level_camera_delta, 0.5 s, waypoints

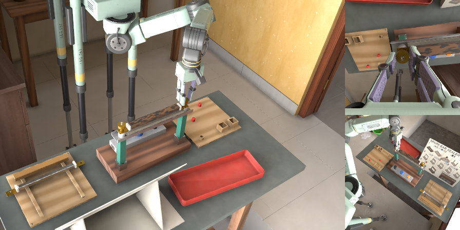R 137 900 1099, 0 100 0, -88 0 -47, 25. Base. Camera 1166, 7 67 74, 100 -10 0

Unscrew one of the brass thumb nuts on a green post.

R500500500500365500494 B500500500
